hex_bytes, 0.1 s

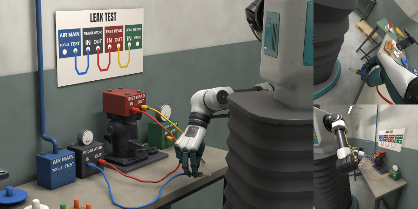R 120 547 1474, 3 100 0, -51 2 -86, 7, tips 13 35 124, 25 56 126, 6 57 125, -10 43 56, -22 42 51. Base. Camera 1411, 0 22 97, 100 -1 0

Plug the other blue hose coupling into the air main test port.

7F5809804808805800FFF80080080080080080080080080080080080080080080089A88B800
